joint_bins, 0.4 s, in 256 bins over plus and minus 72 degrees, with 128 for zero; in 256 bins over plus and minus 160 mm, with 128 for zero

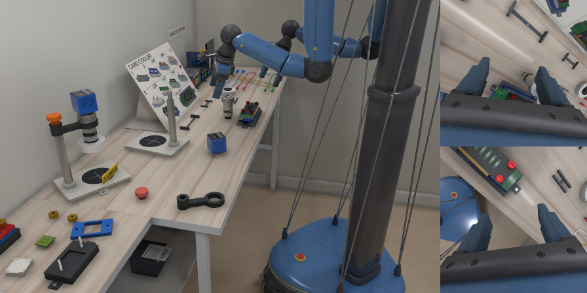R joints -41 2 106 3 -87 126, 405 81 145, 23 26 -94, 97 6 25, 75. L joints 31 -12 125 4 -93 -146, 378 377 170, 32 11 -94, 86 -45 24, 75. Torso joints 839. Base. Camera -806 1163 646, 74 -50 -45, -57 -82 -2

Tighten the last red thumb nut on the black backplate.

129 126 131 129 130 127 204 128 128 128 128 128 128 204 128 128 128 128
